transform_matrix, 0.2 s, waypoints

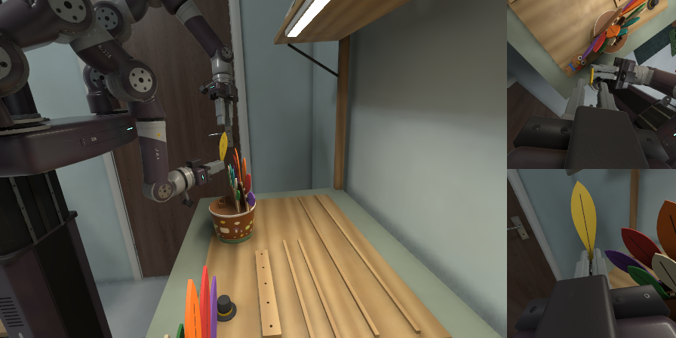R 379 160 193, 68 74 3, 74 -68 2, 8. L 409 202 331, -3 -33 -94, -66 -70 27, 24. Base. Camera 474 -621 413, 2 96 -30, 100 -5 -6
right matrix: -0.032 0.735 0.677 0.379 -0.008 -0.677 0.736 0.160 0.999 0.018 0.028 0.193; gripper: 0.008
left matrix: 0.752 -0.658 -0.027 0.409 -0.628 -0.704 -0.332 0.202 0.199 0.267 -0.943 0.331; gripper: 0.024
base: 0.000 0.000 0.000

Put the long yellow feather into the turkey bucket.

right matrix: -0.031 0.734 0.679 0.378 -0.006 -0.679 0.734 0.159 0.999 0.019 0.026 0.194; gripper: 0.000
left matrix: 0.758 -0.652 -0.029 0.409 -0.623 -0.709 -0.332 0.201 0.196 0.270 -0.943 0.328
